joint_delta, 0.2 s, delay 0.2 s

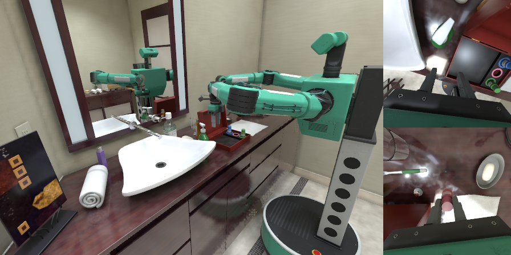R joints 96 8 -94 60 -83 89 -133, 717 -1 158, 1 0 -100, 10 -100 0, 24. L joints 117 63 -114 111 -78 87 -129, 526 353 174, -1 0 -100, 10 -99 0, 46. Torso joints 591. Base. Camera -49 1236 569, 61 -70 -37, -77 -64 -4

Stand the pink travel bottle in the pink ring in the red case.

R533587497781524487691476 L500501500498500500497500 B500500500
